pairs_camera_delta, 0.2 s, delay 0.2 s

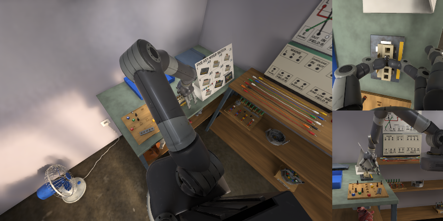R 133 -111 1002, 6 34 94, 63 72 -29, 4, tips 0 -16 158, 30 94 176, 0 11 160, -30 95 176. Camera 831, 0 -57 -82

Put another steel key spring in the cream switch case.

position x=+0 y=+3 z=+0 grip=-4 thumb thumb_x=+0 thumb_y=+5 thumb_z=-3 index index_x=+0 index_y=+0 index_z=+0 middle middle_x=+0 middle_y=-8 middle_z=-4 ring ring_x=+0 ring_y=+0 ring_z=+0
